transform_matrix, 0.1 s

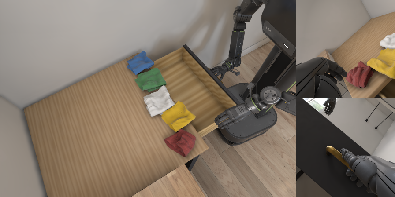R 292 -126 681, 81 21 -55, 54 13 83, 0, tips 56 80 67, 20 68 88, 4 71 93, -11 66 89, -27 59 77. L 504 209 976, 23 -9 -97, -97 2 -24, 68, tips 12 1 105, 18 -79 105, 3 -80 105, -11 -80 102, -23 -80 90. Base. Camera 873 429 1802, -11 -48 -87, -92 38 -9
right matrix: -0.252 0.535 0.806 0.292 0.968 0.133 0.214 -0.126 0.007 0.834 -0.551 0.681; gripper: 0.000; thumb: 0.056 0.080 0.067; index: 0.020 0.068 0.088; middle: 0.004 0.071 0.093; ring: -0.011 0.066 0.089; little: -0.027 0.059 0.077
left matrix: -0.040 -0.971 0.235 0.504 -0.996 0.019 -0.092 0.209 0.085 -0.237 -0.968 0.976; gripper: 0.068; thumb: 0.012 0.001 0.105; index: 0.018 -0.079 0.105; middle: 0.003 -0.080 0.105; ring: -0.011 -0.080 0.102; little: -0.023 -0.080 0.090
base: 0.000 0.000 0.000

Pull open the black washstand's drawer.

right matrix: -0.230 0.522 0.822 0.275 0.973 0.120 0.196 -0.128 0.004 0.845 -0.535 0.682; thumb: 0.055 0.080 0.068; index: 0.019 0.068 0.088; little: -0.026 0.054 0.075
left matrix: -0.041 -0.971 0.236 0.503 -0.996 0.019 -0.092 0.209 0.085 -0.238 -0.967 0.977; index: 0.017 -0.079 0.105; little: -0.023 -0.081 0.089
